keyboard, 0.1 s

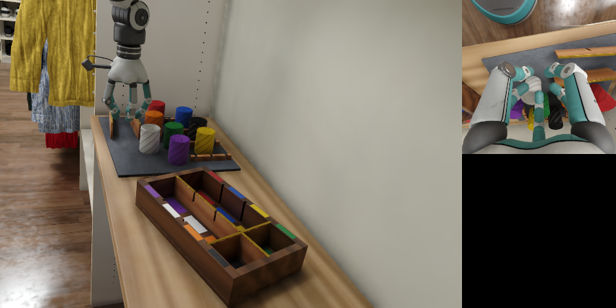R -220 396 1017, 0 100 -1, 66 1 75, 40, tips 0 -28 147, 26 -8 146, 17 23 147, -16 23 147, -27 -8 147. Base. Camera 503, 7 42 91, 99 -16 0

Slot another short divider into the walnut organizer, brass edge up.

> a12 f3 w17 q1
